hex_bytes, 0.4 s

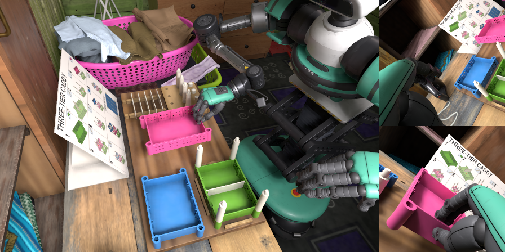R 62 599 613, -42 90 -13, -86 -44 -25, 0, tips 15 41 123, 24 53 125, 7 53 125, -10 41 58, -21 40 53. L 267 391 232, -24 97 8, 92 25 -31, 96, tips 15 12 123, 21 -106 124, 4 -106 125, -12 -107 122, -28 -104 102. Base. Camera 752, 3 72 70, 100 -4 0

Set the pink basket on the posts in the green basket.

88D94052C7F78BB696FFF8008008008008008008008008008058087EF7FA80C7F6800800800800800800000800800800800800800800800800800800800800800800800800800
